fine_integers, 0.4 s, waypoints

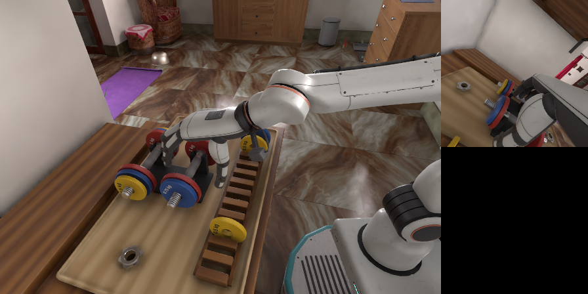R 623 -64 153, 26 -8 -96, 91 -30 27, 119, tips 31 -5 177, 30 133 178, 6 139 178, -18 139 172, -39 135 152. Base. Camera 543 379 596, 2 -76 -65, -100 1 -4
62272,-6446,15271,23617,17058,2494,11901,3080,-453,17708,3010,13296,17803,591,13859,17791,-1780,13877,17242,-3870,13492,15185,0,0,0

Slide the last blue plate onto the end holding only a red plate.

52619,-19255,15794,24660,18045,1103,11890,3069,-474,17722,3004,13281,17804,588,13844,17791,-1784,13862,17244,-3974,13906,14983,4,-8,1
